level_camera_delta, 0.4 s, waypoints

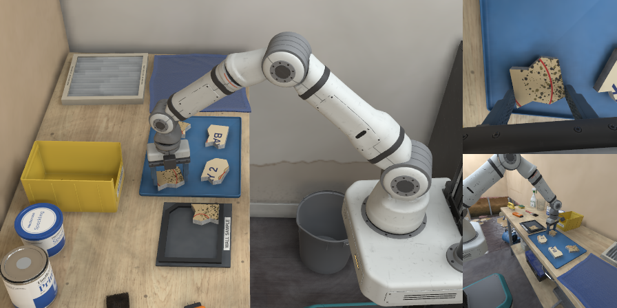R -158 1211 1194, 0 100 0, 98 0 18, 74. Base. Camera 1237, 1 68 73, 100 -1 0

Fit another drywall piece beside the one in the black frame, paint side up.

R505467491500502500490 B500500500
